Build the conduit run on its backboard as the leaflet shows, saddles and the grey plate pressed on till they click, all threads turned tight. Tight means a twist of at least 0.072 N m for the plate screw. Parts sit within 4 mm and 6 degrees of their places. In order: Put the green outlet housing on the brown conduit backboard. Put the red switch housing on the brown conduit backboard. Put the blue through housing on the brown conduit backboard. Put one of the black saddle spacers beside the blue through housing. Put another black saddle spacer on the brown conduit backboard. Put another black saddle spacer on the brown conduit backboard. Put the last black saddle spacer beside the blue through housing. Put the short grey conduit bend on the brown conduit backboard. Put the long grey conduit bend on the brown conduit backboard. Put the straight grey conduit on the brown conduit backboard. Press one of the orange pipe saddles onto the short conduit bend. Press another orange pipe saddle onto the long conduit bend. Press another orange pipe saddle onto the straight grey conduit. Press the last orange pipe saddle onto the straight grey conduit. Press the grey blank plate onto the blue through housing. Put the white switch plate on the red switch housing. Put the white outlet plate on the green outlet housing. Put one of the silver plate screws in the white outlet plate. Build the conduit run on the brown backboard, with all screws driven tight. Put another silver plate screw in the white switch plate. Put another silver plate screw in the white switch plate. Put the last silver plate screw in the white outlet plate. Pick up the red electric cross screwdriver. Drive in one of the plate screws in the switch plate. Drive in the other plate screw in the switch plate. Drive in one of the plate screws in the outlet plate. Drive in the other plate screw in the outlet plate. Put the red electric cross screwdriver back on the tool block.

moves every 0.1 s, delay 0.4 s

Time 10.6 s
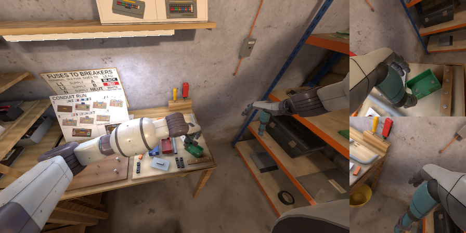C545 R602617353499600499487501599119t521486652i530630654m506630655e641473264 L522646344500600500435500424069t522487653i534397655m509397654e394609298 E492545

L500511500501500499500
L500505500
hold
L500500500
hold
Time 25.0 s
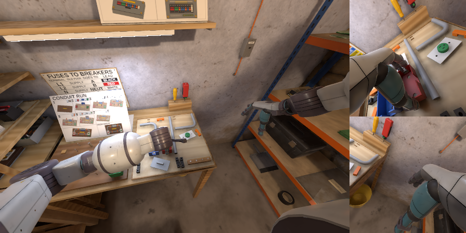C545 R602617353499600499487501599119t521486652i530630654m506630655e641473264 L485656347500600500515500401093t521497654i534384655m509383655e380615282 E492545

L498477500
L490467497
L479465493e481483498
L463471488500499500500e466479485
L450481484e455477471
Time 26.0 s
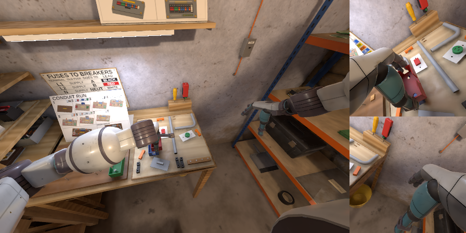C545 R602618353499600499487501599119t521486652i530630654m506630655e641474264 L468640341500600501516501401093t522497654i533384655m509384655e368606277 E492545

L442501480500499500500e461461442
L442499481e465456442
L442500480e470452442
L443500481
L443499481
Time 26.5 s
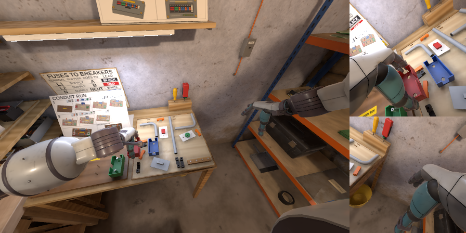C545 R602618353499600499487501599119t521486652i530630654m506630655e641473264 L440640331500600500516500401093t522497654i533384655m509384655e344592252 E492545

L443500481499499499500t501457495i499524500
L442500481
L442500481500499500500
L442500480
L442500480
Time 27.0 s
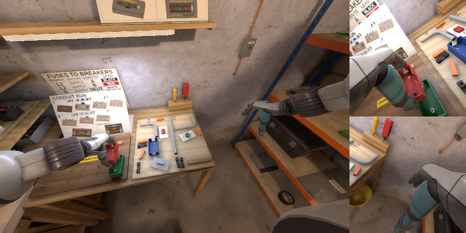C545 R602617352499600499487501599119t521486652i530630654m506630655e641473264 L411639321500600501517501401093t522497654i533384655m509384655e330568223 E492545

L443500480
L443499481e508459468
L443500481500499500500
L442500481
L442501480
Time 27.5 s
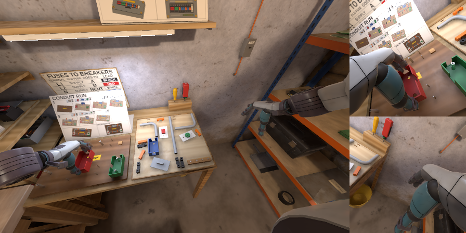C545 R602617352499600499487501599119t521486652i530630654m506630655e641473264 L381639312500600501517501402093t521498653i533384655m509384655e327540199 E492545

L443501481
L447503482500499500500
L458505486
L471506490t503456496
L485504495
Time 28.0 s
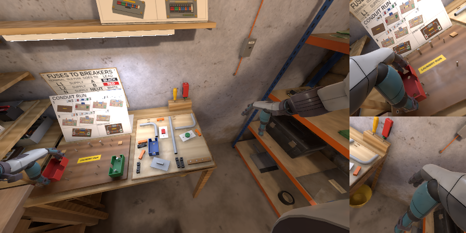C545 R602617352499600499487501599119t521486652i530630654m506630655e641473264 L352639302500600501518501402093t521498653i533384655m509384655e332521186 E492545

hold
hold
hold
L501501500
L501503501499500501500
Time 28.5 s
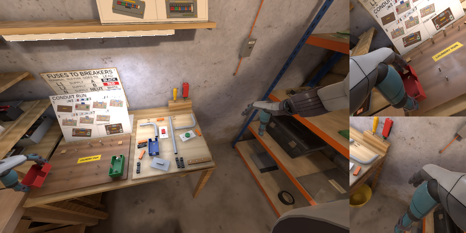C545 R602617352499600499487501599119t521486652i530630654m506630655e641473264 L337642297500600501519501402093t521498653i533384655m509384655e334513184 E492545

L501504501
L501505501
L500505500
L500506500
L500506500
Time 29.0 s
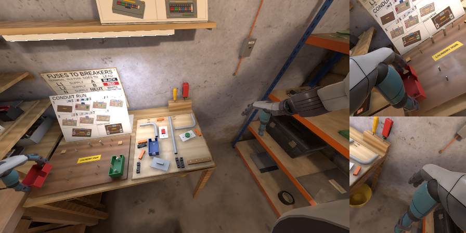C545 R602617352499600499487501599119t521486652i530630654m506630655e641473264 L337642297499600500519500402093t521498653i533384655m509384655e334514184 E492545

L500506500
L500506500t504457496
L500505500
L500506500
L500506500
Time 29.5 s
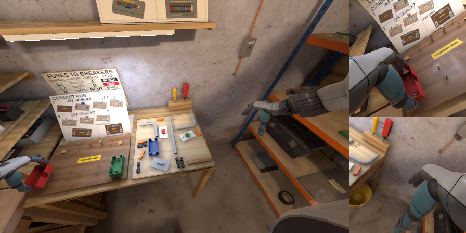C545 R602617352499600499487501599119t521486652i530630654m506630655e641473264 L337645297499600500519500402093t521498653i533384655m509384655e333517185 E492545

L500508499
L500510499
L499501500
Lt502456496i499522500m500521498
hold
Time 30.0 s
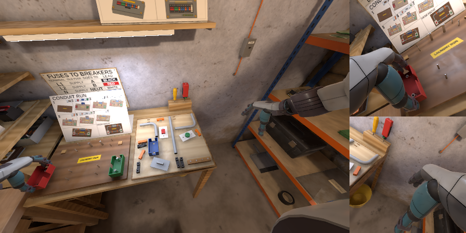C545 R602617353499600499487501599119t521486652i530630654m506630655e641473264 L337647298499600500519500402093t522498653i533385655m509385655e332519186 E492545

hold
hold
hold
L499501500
L500500500
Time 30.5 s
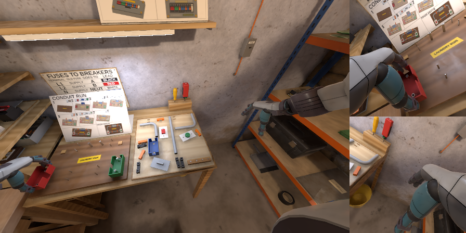C545 R602617352499600499487501599119t521486652i530630654m506630655e641473264 L337647297499600499519499402093t522498653i534385655m509385655e332518186 E492545

hold
hold
L499500501
hold
L498500500
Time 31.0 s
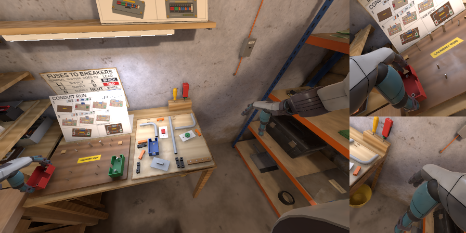C545 R602617352499600499487501599119t521486652i530630654m506630655e641473264 L337647297499600499519500402093t521498653i534385655m509385655e332518185 E492545

L499500498
L500500498
hold
L502501499
L502503499
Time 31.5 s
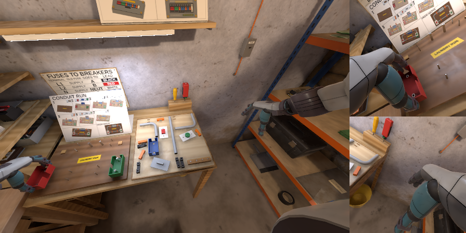C545 R602617352499600499487501599119t521486652i530630654m506630655e641473264 L336647297499600500519500402093t521498653i534385655m509385655e332518185 E492545

L501505500
L500506500
L500506500
L500506500
L500506500
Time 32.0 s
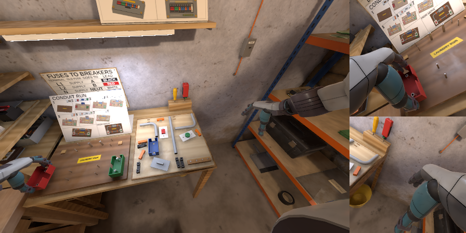C545 R602617352499600499487501599119t521486652i530630654m506630655e641473264 L337648297499600500519500402093t521498653i534384655m509384655e332519185 E492545

L500506500
L500506500
L500506500
L500506500
L499505500
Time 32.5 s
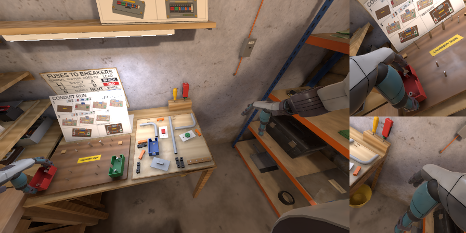C545 R602617352499600499487501599119t521486652i530630654m506630655e641473264 L337651297499600500519500402093t521498653i534385655m509384655e332521186 E492545

hold
L500501500
hold
hold
Lt502475500i499512501m500512499
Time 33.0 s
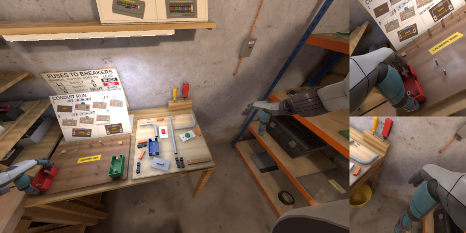C545 R602617353499600499487501599119t521486652i530630654m506630655e641473264 L337653297499600500519500402093t521498653i534385655m509385655e331523187 E492545

Lt500498500i500501500m500501500
Lt500501500i500499500m500499500
hold
Lt500500501i500499500
Lm500499500
Lt500503500i500496500m500496500
Lt500506499i500494500m500493500
Li500496500m500495500
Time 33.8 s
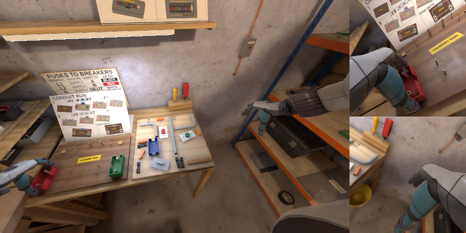C545 R602617352499600499487501599119t521486652i530630654m506630655e641473264 L337653297499600500519500402098t521501653i534383654m509383655e331524187 E492545

Lt500503500i500499500m500499500
L500495500i500501500
L500485500
L500477500
L500475500
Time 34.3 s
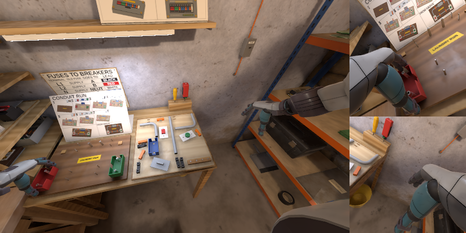C545 R602617352499600499487501599119t521486652i530630654m506630655e641473264 L337653297499600500519500402109t521507653i534377654m509377655e331524187 E492545

L501481500
L500490500
hold
hold
hold
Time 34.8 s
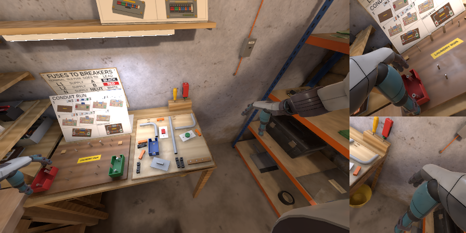C545 R602617353499600499487501599119t521486652i530630654m506630655e641473264 L337645297499600500519500402108t521507653i534378654m509378655e332518185 E492545

hold
L512500504500502500500t500497500i500504500m500503500
L525500509500505500500t500494500i500508500m500506500
L540500514500510500500t500491500i500510500m500509500
L548500518500515500500t500490500i500510500m500510500
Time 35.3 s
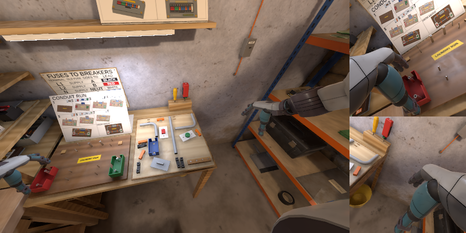C545 R602617352500600499487501599119t521486652i530630654m506630655e641473264 L337644297499600500519500402108t521507653i534378654m509378655e333515185 E492545

L553501519500519499500t500489500i500510500m500511500
L553500519500521499500t500490500i500506500m500505500
L553500519500521499500t500497500i500505500m500505500
L553500519500521499500t500498500m500504500
L553500519500521499500t500499500m500502500
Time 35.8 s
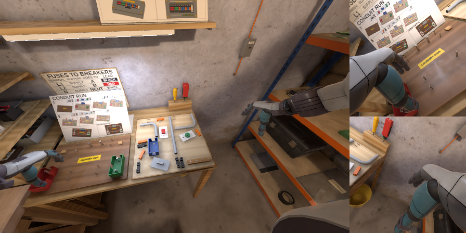C545 R602617352500600499487501599119t521486652i530630654m506630655e641473264 L353643303498600500503500400086t521496654i534390654m509388655e331519188 E492545

L552500519500521499500t501485499i499508500m500507499
L553500519500521499500t500499500i500500501m500501500
L553500519500521499500t500496500i500501500m500503500
L553500519500521500500t500506500i500496500m500498500
L553500520500520500500t500503500e505564529
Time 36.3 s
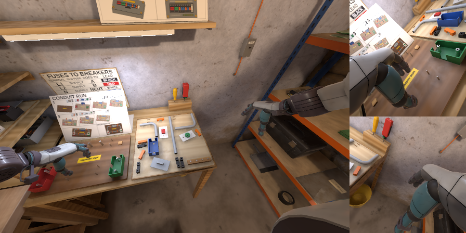C545 R602617352500600499487501599119t521486652i530630654m506630655e641473264 L380644313499600500467500406072t521489654i534397654m509396655e328530199 E492545

L553500520500520499500i500498500e509561535
L553499521501521499500
L553501519500521499500
L553499519500521500500
L553499519500521500500
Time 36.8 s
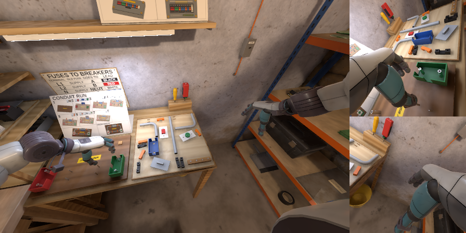C545 R602617353500600499487501599119t521486652i530630654m506630655e641473265 L407644322499600500435499424068t521486653i533397655m509397654e328560210 E492545

L553500519500521500500
L553500520500520500500
L553500519500520500500
L553500519500518500500
L551501519500515500500
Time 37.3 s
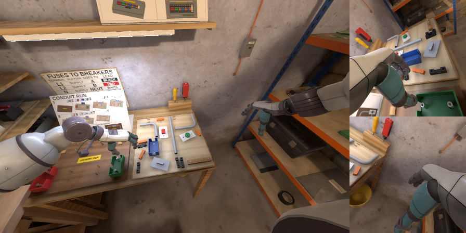C545 R602617353500600499487501599119t521486652i530630654m506630655e641473264 L434644332500600501412500453069t521487653i533397655m509397654e337588232 E492545

L542502515500510500500
L530502510500505500500
L515502505
hold
hold
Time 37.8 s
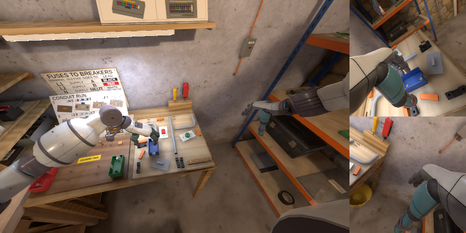C545 R602617353500600499487501599119t521486652i530630654m506630655e641473264 L460644341500600500402500482069t521487653i533397655m509397654e354604259 E492545

hold
hold
L500507500
L499515500
L499521500
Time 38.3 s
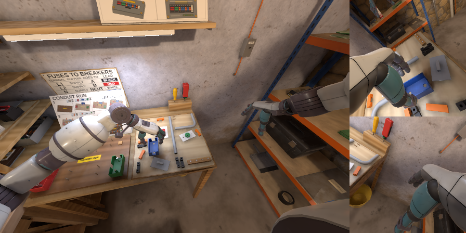C545 R602617353500600499487501599119t521486652i530630654m506630655e641473264 L465645343499600500401499484069t521487653i533397655m509397654e360607266 E492545

L500521500
L500520500
L500516500
L500508500
hold
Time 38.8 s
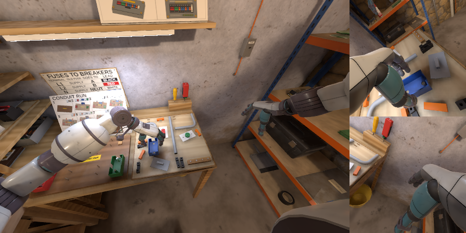C545 R602617353499600499487501599119t521486652i530630654m506630655e641473264 L465651343500600500401500484069t521487653i533397655m509397654e361609264 E492545

hold
Lt500498500i500501500m500502500
L500501500t500495500i500505500m500505500
Lt500491500i500508500m500508500
Lt500489500i500511500m500510500
Lt500489500i500511500m500511500
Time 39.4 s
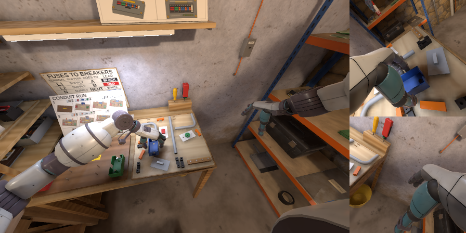C545 R602617353499600499487501599119t521486652i530630654m506630655e641473264 L465656343499600500401500484069t521487653i533397655m509397654e361611263 E492545

Lt500492499i500503499m500503499
Lt502476495i499509498m499509497
Lt504460488i498516496m499515494
Lt504461488i498519496m499518494
Lt503459487i498524495m499522493
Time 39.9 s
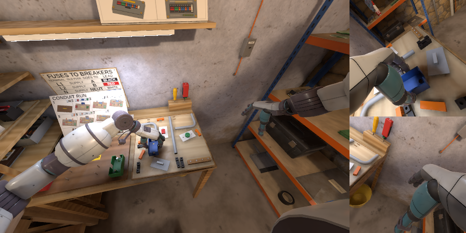C545 R602617353499600499487501599119t521486652i530630654m506630655e641473264 L465656343499600500401500484053t521480654i534406655m509406655e361611263 E492545

Lt503460488
hold
hold
hold
L500489500e496493503
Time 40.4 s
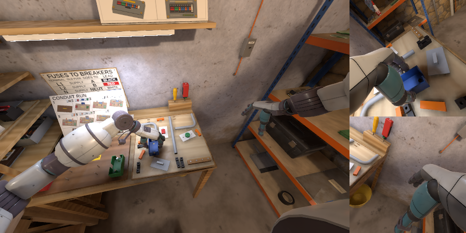C545 R602617353499600499487501599119t521486652i530630654m506630655e641473264 L465656343499600500401499484051t522477653i533405654m509405654e362611263 E492545

L499477500
L496466501500498500500
L492464500500494500500
L484468500500489499500
L475475501500485500500
L467484501500482500500
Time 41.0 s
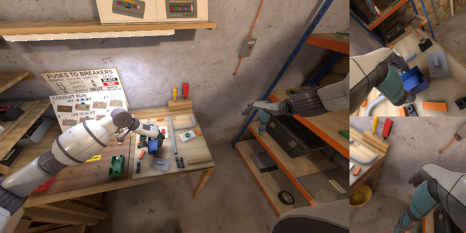C545 R602617353499600499487501599119t521486652i530630654m506630655e641473264 L465650343499600501401499484051t522477653i533405654m509405654e360609264 E492545

L464488501500480500500
L462493501500479500500
L462495501500480500500
L462498501500480500500
L462499501500480500500
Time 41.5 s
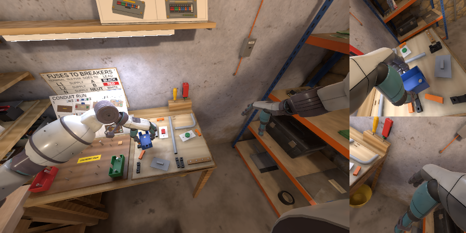C545 R602617353499600499487501599119t521486652i530630654m506630655e641473264 L454637344500600501408500461051t522477653i533405654m509405654e353602259 E492545

L462500501500480500500
L461500501500480500500
L461500501500480500500
L462500501500480500500
L462500502501480501500
